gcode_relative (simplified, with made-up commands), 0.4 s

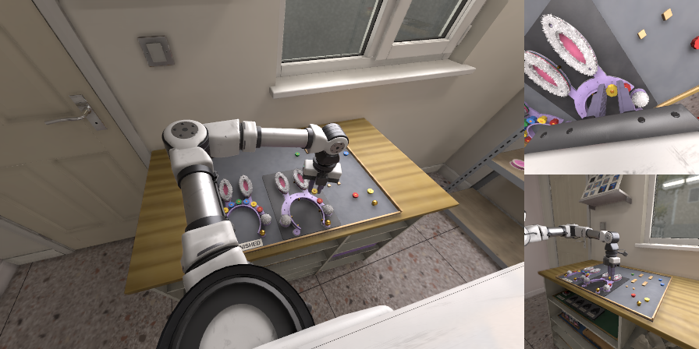R 579 -306 59, 0 0 -100, -42 -91 0, 20. Base. Camera 245 -21 596, 63 -17 -75, -26 -96 0

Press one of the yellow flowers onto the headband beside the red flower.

G91 G1 X0.3 Y0.6 Z-2.5 A-0.2 B0.0 C0.2 S0.5
